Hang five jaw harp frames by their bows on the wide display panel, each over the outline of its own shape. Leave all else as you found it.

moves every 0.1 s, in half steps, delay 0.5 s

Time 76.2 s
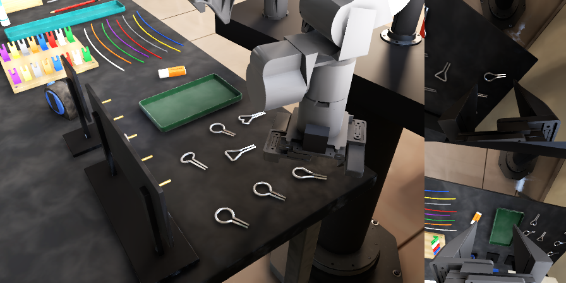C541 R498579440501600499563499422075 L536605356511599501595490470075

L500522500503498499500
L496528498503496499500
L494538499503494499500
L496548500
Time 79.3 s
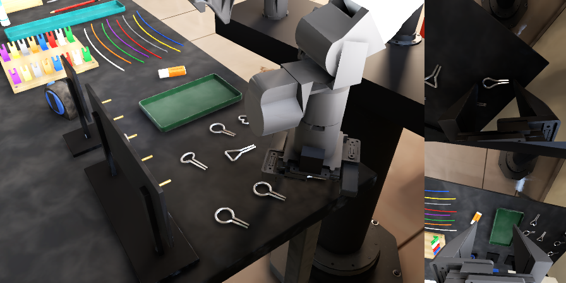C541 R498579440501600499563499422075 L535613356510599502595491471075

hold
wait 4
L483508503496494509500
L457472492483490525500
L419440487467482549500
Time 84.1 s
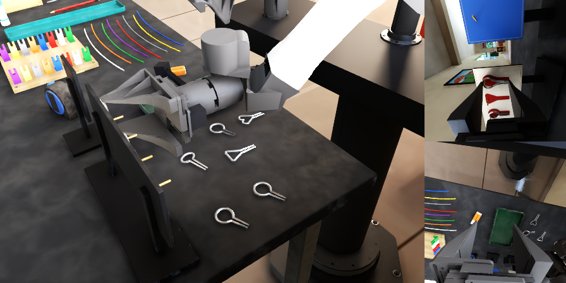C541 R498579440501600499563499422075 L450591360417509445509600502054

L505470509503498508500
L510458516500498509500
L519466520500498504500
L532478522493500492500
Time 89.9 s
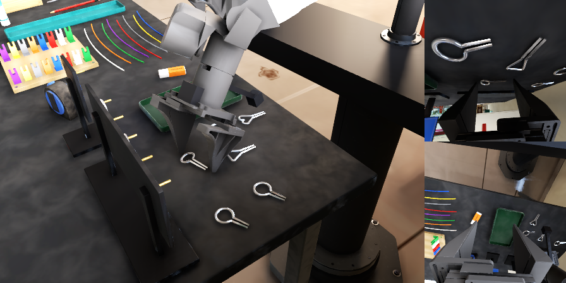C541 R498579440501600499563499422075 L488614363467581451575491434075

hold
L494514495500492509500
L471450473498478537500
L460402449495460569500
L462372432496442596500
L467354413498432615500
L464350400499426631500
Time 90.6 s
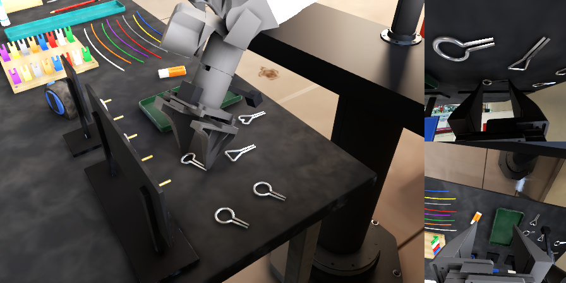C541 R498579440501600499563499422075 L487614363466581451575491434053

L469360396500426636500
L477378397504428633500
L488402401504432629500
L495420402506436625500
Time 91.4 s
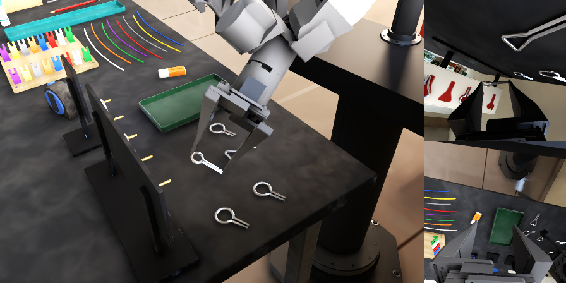C541 R498579440501600499563499422075 L488598346448548429582549472054

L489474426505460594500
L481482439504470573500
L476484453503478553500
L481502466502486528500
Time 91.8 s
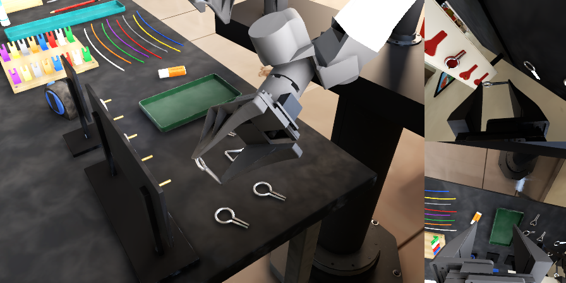C541 R498579440501600499563499422075 L488591334451523416552585493054

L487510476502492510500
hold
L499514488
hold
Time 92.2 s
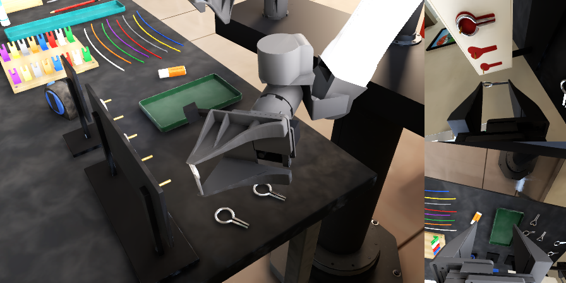C541 R498579440501600499563499422075 L486591324460508409518598501054

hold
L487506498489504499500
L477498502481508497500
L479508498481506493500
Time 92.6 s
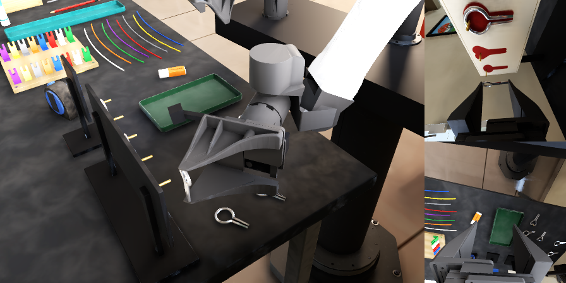C541 R498579440501600499563499422075 L484590322462506408510599502054

L485518495487500489500
L486518487494494490500
L482516482496490494500
L479514479498488495500
L479522479499488493500
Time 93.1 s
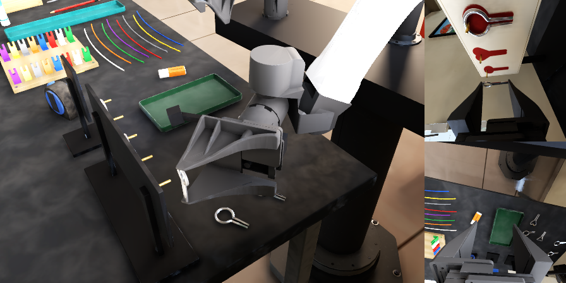C541 R498579440501600499563499422075 L482590322461502408512599498054

L485526481
L491528487499494493500
L496528489
hold
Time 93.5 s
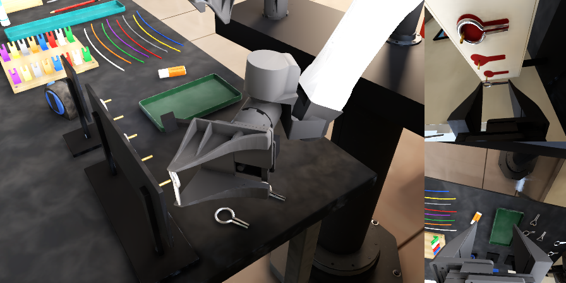C541 R498579440501600499563499422075 L479589321463500407512599495054

hold
hold
hold
L502518492500496496521
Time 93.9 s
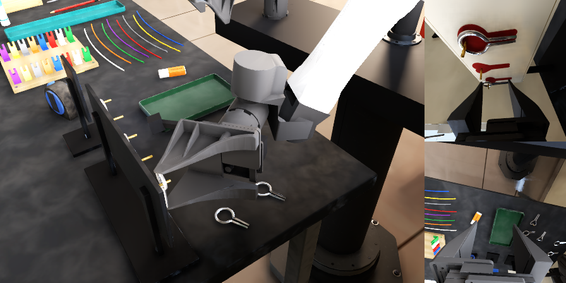C541 R498579440501600499563499422075 L477589319465499406512599495054

hold
hold
hold
R495498502499502502500 L503516495500498496500
R465484512489514508500 L503492504499500502500
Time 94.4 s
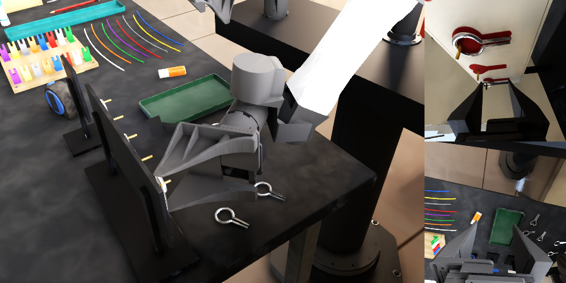C541 R498579440501600499563499422075 L476590319465500406513599495054

R431472522481526515500 L505468512496500507500
R401466534474534521500 L509464518497502505500
R390466538470536525500 L515470523495504497500
R414474529476530522500 L523482536494512477500
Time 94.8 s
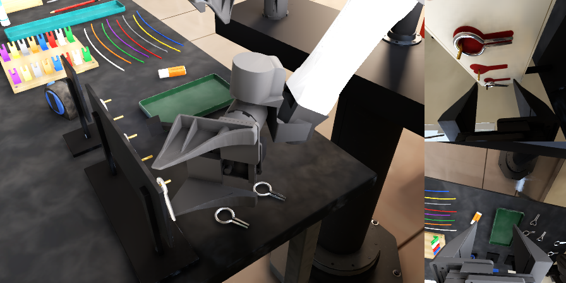C541 R498579440501600499563499422075 L476590319465499406512599495075

R447486517484522514500 L525492550490522453500
R479496507 L533500565485536426500
R497500501495506502500 L539508575481546402500
L547518581477554387500
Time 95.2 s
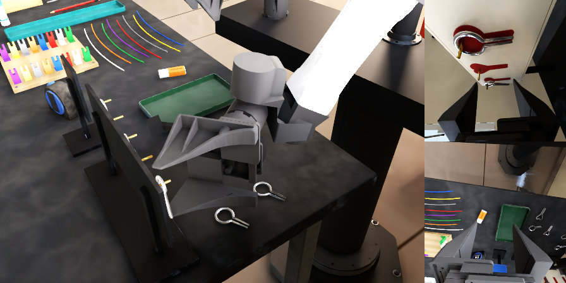C541 R491577443497600495554497416075 L477590320465499406512599495075

L554526584475560379500
L562534588475566374500
L567538591473568373500
L567532591473572378500
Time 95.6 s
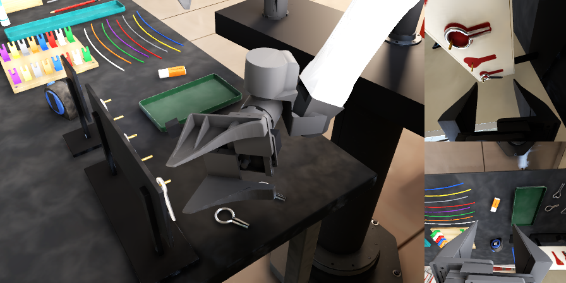C541 R480575447488598488542494410075 L483593326458505410533594489075

L563522591472574384500
L567520591471578386500
L570518590473580387500
L567516591474586389500
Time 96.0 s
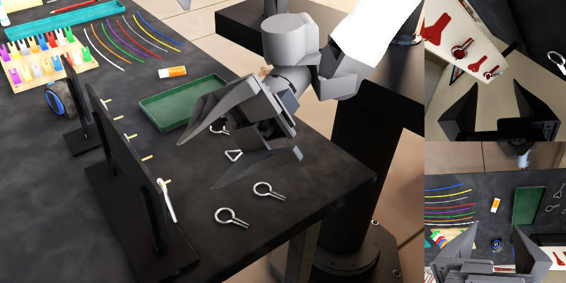C541 R480575447488599488542494409075 L490593336443520420568566468075

L566514592477588393500
L569518591479592396500
L572524589482594396500
L571524588485598399500
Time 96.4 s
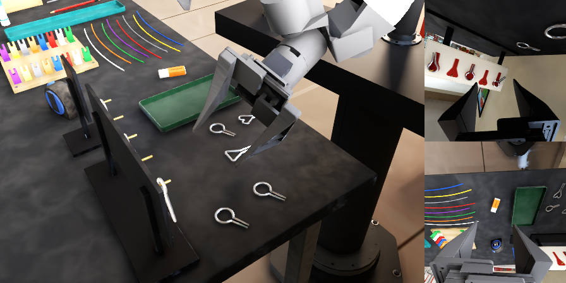C541 R480575447488599488542494409075 L497595347436542435576523440075

L569524587490600402500
L569534587494604403500
L575542588496606403500
L576540586502608405500
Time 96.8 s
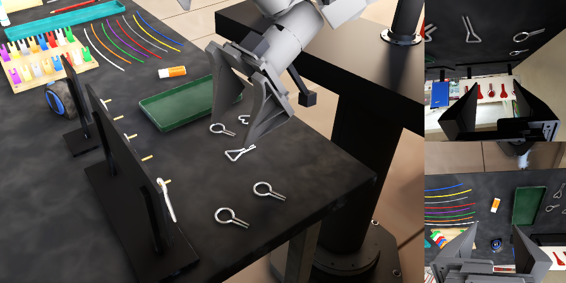C541 R480575447488599488542494409075 L503596359440565453550484415075

L573534587507610408500
L571528583513610413500
L568526580520608418500
L561530572523602425500
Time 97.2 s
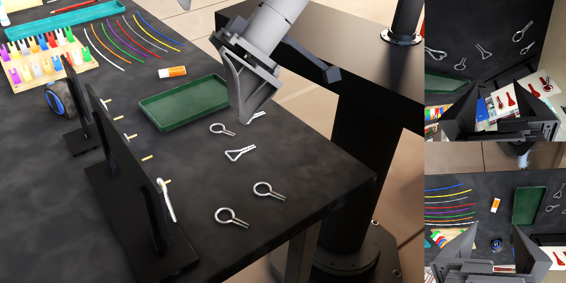C541 R480575447488599488542494409075 L507595369449581469508469405075

L549534564525592434500
L531536551523574449500
L518538536519554465500
L511540523513534478500
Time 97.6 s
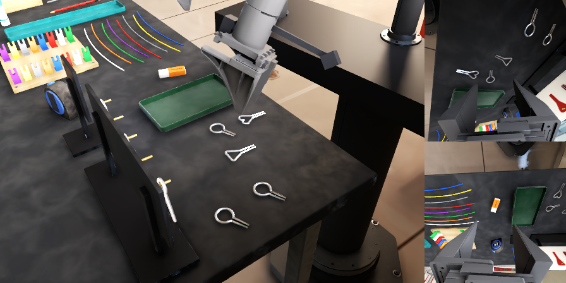C541 R480575447488599488542494409075 L513599382476597489448478418075

L506542514508518488500
L504536511
L501532507502506496500
hold
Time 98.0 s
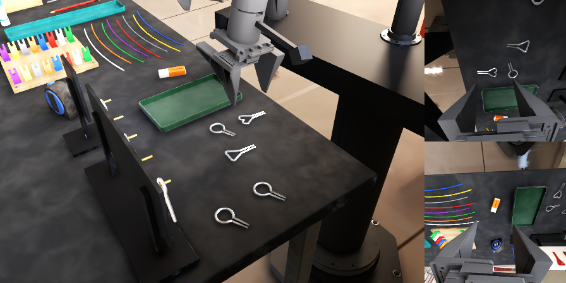C541 R480575447488599488542494409075 L515602391501600503417502444075

hold
hold
hold
L503516508501500498500
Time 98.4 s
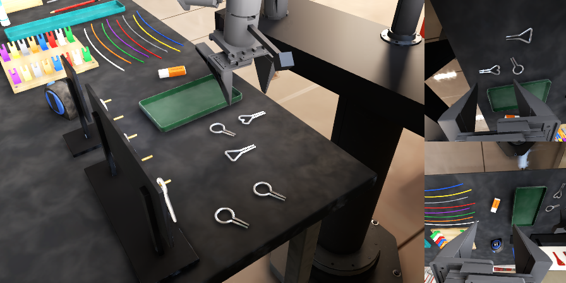C541 R480575447488599488542494409075 L516605392506600506413508451075

L500510509503498504500
L504532511500498500500
L513558511501498494500
L513566511500498491500
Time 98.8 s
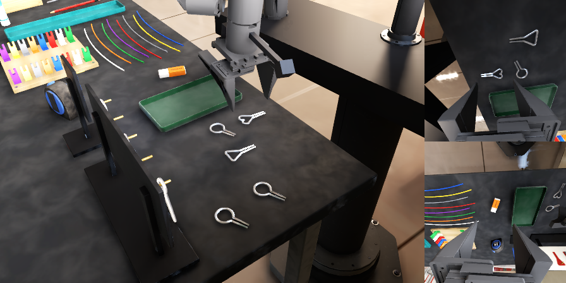C541 R480575447488599488542494409075 L515605392505600506413507452075

L508566511
L506564510501498494500
L511556510
L512542508
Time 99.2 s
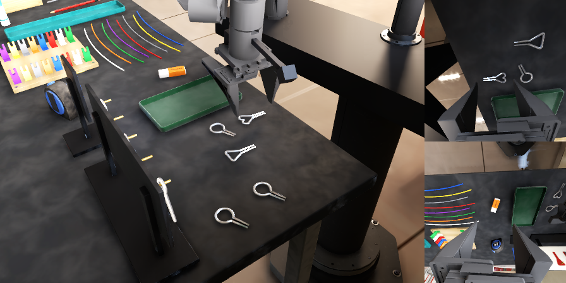C541 R480575447488599488542494409075 L516607392506600506413508451075

L512542508502498492500
hold
L512540508
hold
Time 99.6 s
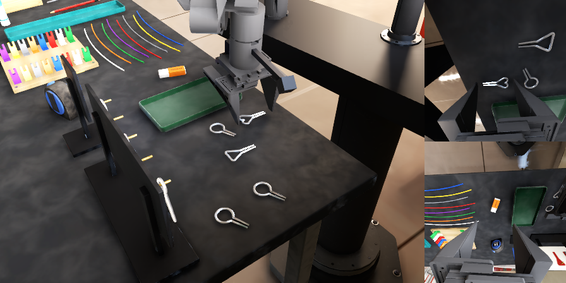C541 R480575447488599488542494409075 L516612392507600506413509451075

hold
L493526510504502500500
L477516511505504507500
L483524503505504504500
L494536495503502499500
L498542495504502497500
L500544496
L502544496504502495500
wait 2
L497522496
L495506497504502497500
L493518496
L493534496
L502544496
L506546496
L506544496503502495500
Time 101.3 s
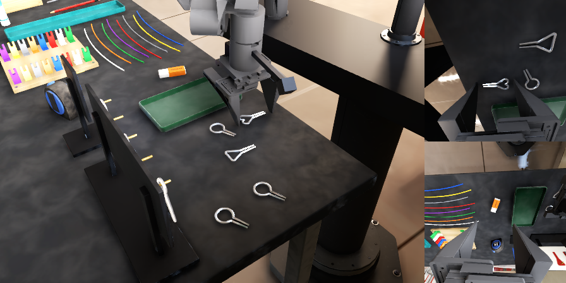C541 R480575447488599488542494409075 L516613392507600505413509451075

hold
hold
L496500500504502502500
L488472503505502504500
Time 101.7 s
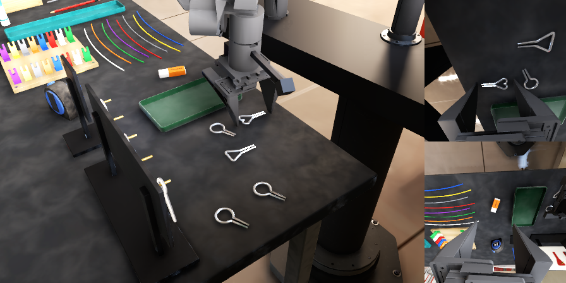C541 R480575447488599488542494409075 L516613392506600506413508451075

L491494509504504502500
L496524513503506499500
L502538514
L510548512501504494500
L512548508502504492500
L512540508
hold
L512540508
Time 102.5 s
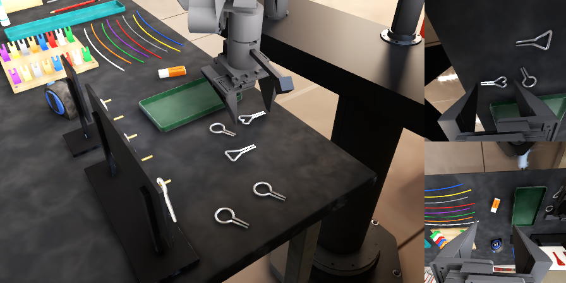C541 R480575447488599488542494409075 L514612393505600506413507452075

hold
hold
L512540508502504492469
hold
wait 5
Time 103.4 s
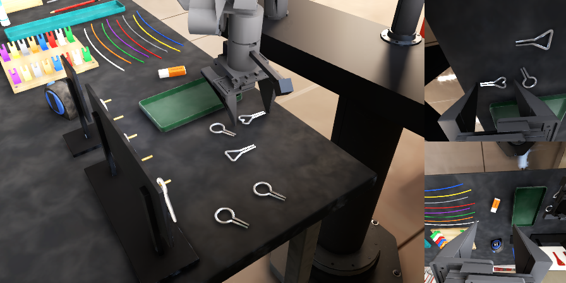C541 R480575447488599488542494409075 L515613393506600507413508452062

hold
L468496484494506522500
L428452460486508551500
L398418430476514582500
L379392401462518606500
L377372378454514618500
L378364363445510622500
L381372355439502620500
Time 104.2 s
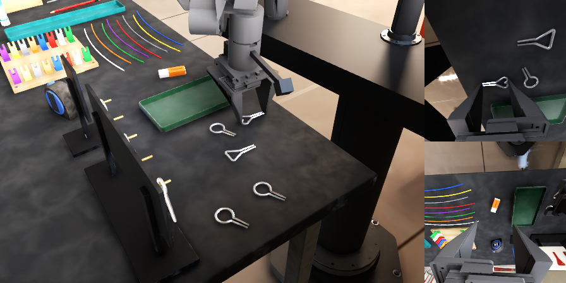C541 R480575447488599488542494409075 L515612393504600507412507452054

L389382353436494613500
L399396351436486604500
L407404348434480599500
L411396350436472595500
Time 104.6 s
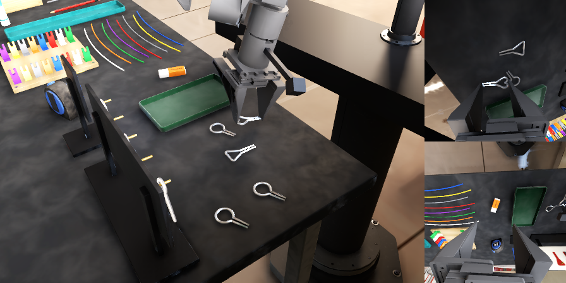C541 R480575447488599488542494409075 L508603382468595495414469460054

L412398352436466594500
L424428365443462581500
L431452377449460568500
L439470401458466553500
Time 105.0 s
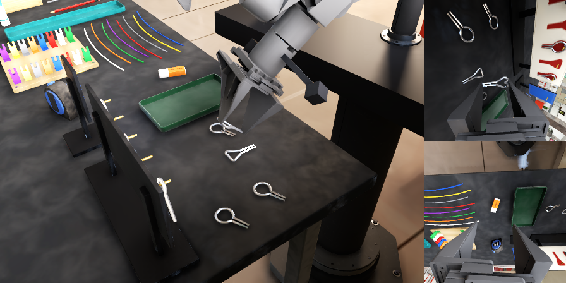C541 R480575447488599488542494409075 L498597362433569473437427472054

L451488427471472537500
L463500453481484520500
L471508473490494506500
L483508485496500500500
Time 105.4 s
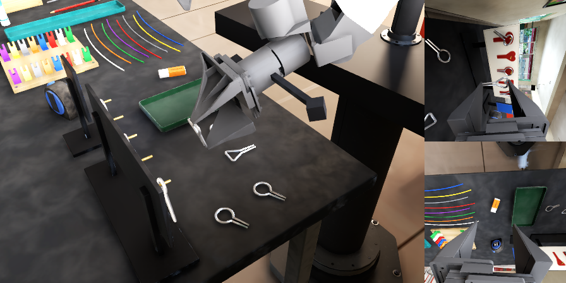C541 R480575447488599488542494409075 L488590345420536452467407486054

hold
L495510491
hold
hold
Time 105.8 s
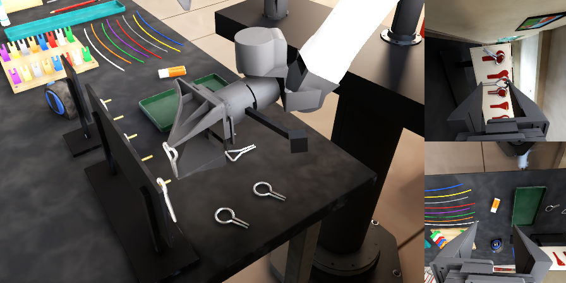C541 R480575447488599488542494409075 L478590332423512438487401498054

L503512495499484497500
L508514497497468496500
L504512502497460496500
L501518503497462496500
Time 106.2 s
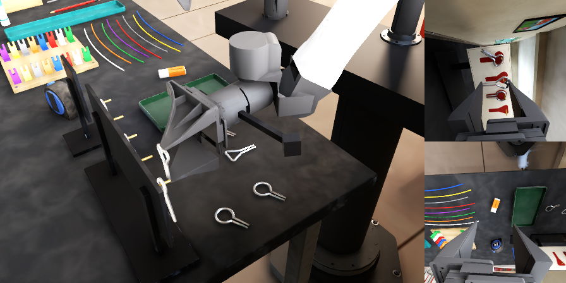C541 R480575447488599488542494409075 L477590332423511437487401499054

L493526501501476494500
L487532489501490494500
L485534477
L480530477
L483526476
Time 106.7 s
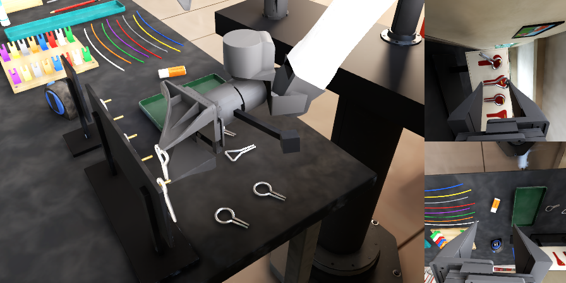C541 R480575447488599488542494409075 L476588331430508430490401499054

L487522480502498496500
hold
L495522493
hold
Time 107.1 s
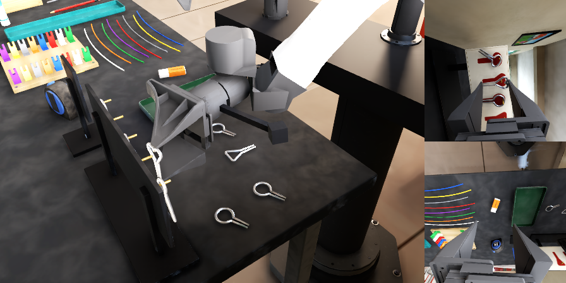C541 R480575447488599488542494409075 L474588331434508426490401498054

hold
hold
hold
hold
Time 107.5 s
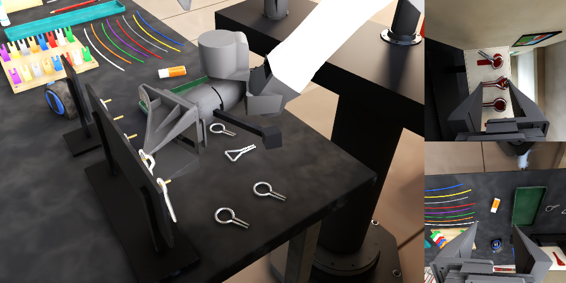C541 R480575447488599488542494409075 L472588329435508425490400498054

L490524502502504496500
L486524506504508497500
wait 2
L492524503
L495522502502502496500
L496522500
hold
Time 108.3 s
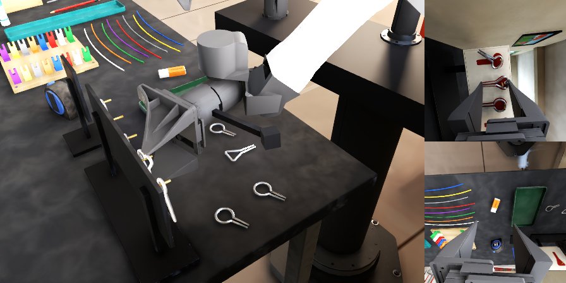C541 R480575447488599488542494409075 L471588329434508425490401498054

hold
L496522500502502496521
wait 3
L499506502502500501500
L505478509501498507500
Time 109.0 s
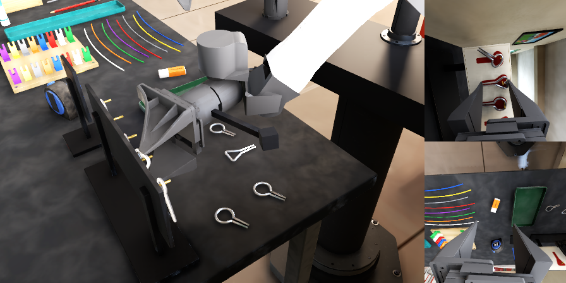C541 R480575447488599488542494409075 L471588329433508427490401498054

L512462512499498511500
L519460516
L526460519499498511500
L526454524
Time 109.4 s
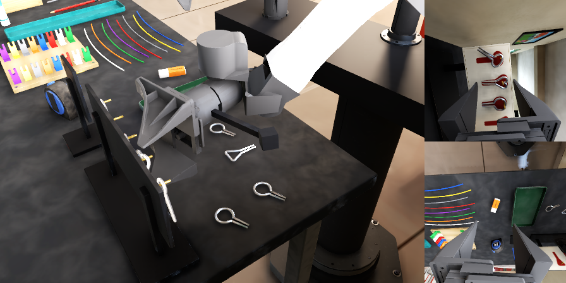C541 R480575447488599488542494409075 L471588329433508427490401498075

L525448526
L526448524
L523452520
L519458516499498511500
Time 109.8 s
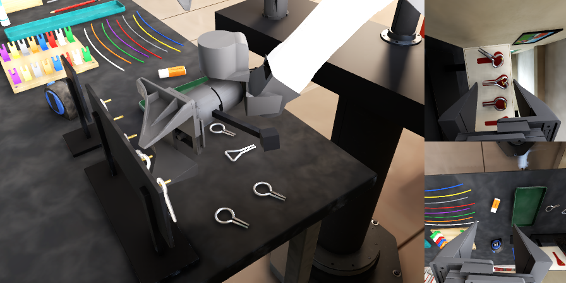C541 R480575447488599488542494409075 L472589330433509426489401498075

hold
L507464508
L504464506500500509500
L504464506
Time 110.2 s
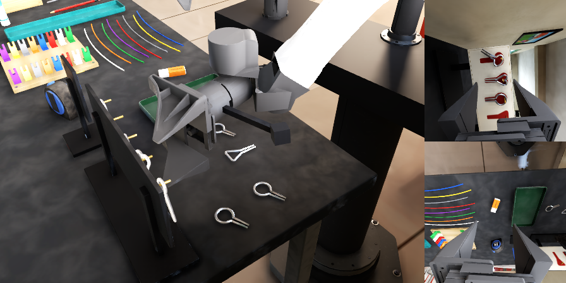C541 R480575447488599488542494409075 L476588333433508427490401498075

hold
L502464505500500509500
hold
L504478511514502511500
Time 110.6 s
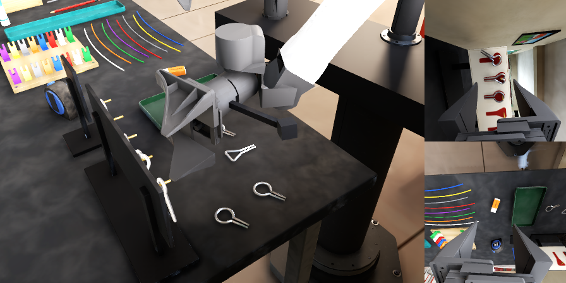C541 R480575447488599488542494409075 L478588334433508426490401498075

L508506520541504516500
L520528532573504520500
L533540547600498524500
L549540555616488528500
L560534558624476529500
L570530561627466527500
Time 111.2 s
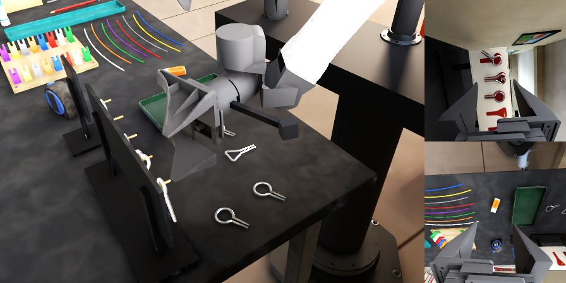C541 R480575447488599488542494409075 L478588334433508426491400497075

L571526564626456524500
L571524568625448519500
L570518567620438514500
L570518567615428510500
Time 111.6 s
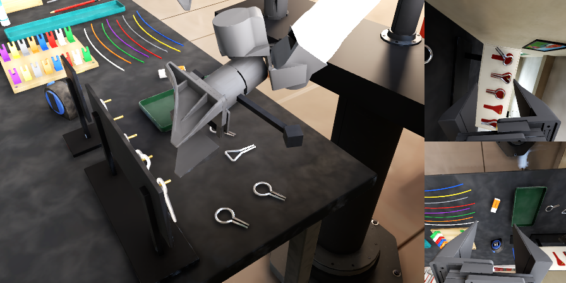C541 R480575447488599488542494409075 L482591338431527433502408460075

L574528567610420503500
L574532567604412497500
L570528566599408493500
L562522564591402491500
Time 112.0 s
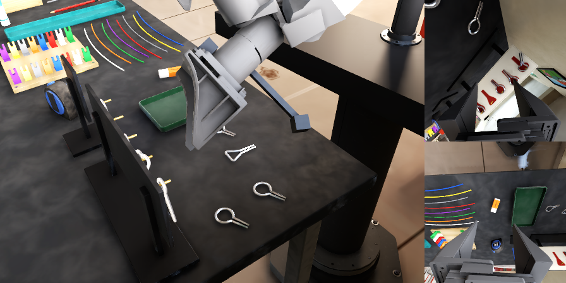C541 R480575447488599488542494409075 L488592345435549442519437425075

L557524561586396488500
L556536559580392481500
L557542557576388477500
L555542551569384472500
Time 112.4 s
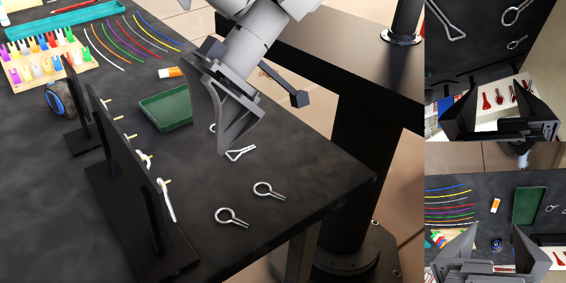C541 R480575447488599488542494409075 L496596353450575456551484415075

L548536548561380470500
L543532543553380468500
L538528541545378466500
L534530535537384465500
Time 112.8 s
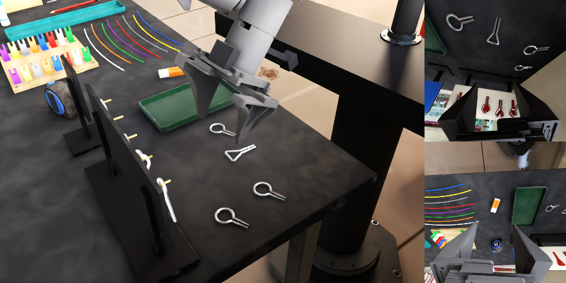C541 R480575447488599488542494409075 L500595360466589469582511443075

L530534530531392464500
L521536521524408469500
L514536513517428475500
L507538508511450483500
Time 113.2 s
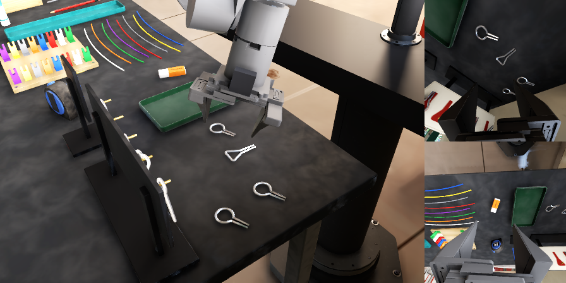C541 R480575447488599488542494409075 L505600365489598484599510493075

L499544502
L498542499504484495500
L503548499
hold
